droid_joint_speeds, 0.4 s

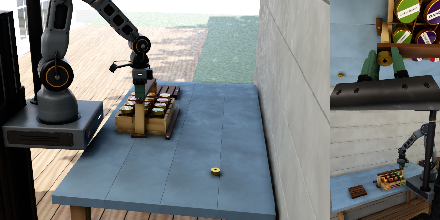R joints -24 3 135 0 42 -164, 338 124 971, 0 0 -100, -14 99 0, 27. Torso joints 513. Base. Camera 562 -1474 1492, -8 94 -34, 100 8 1

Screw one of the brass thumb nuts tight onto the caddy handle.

[0.00, 0.03, 0.01, 0.00, -0.05, 0.09, 0.77, 0.000, 0.000, 0.000, 0.000]
